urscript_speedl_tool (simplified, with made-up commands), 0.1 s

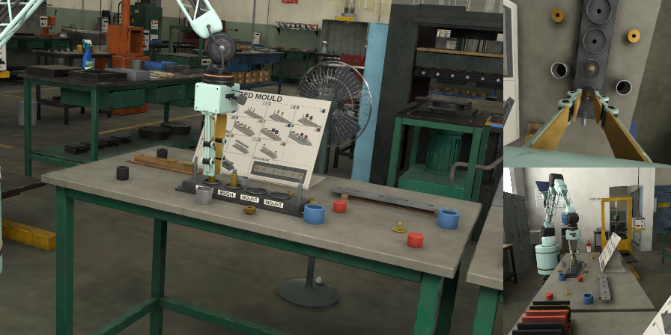R -81 401 1674, 0 100 0, -44 0 -90, 30. Base. Camera 481, 2 23 97, 100 -8 0

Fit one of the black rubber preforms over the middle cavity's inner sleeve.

speedl(in_tool([-0.004, 0.002, -0.079, 0.00, 0.00, 0.00]), a=5)
rq_move(212)
set_base([0.000, 0.000, 0.00])
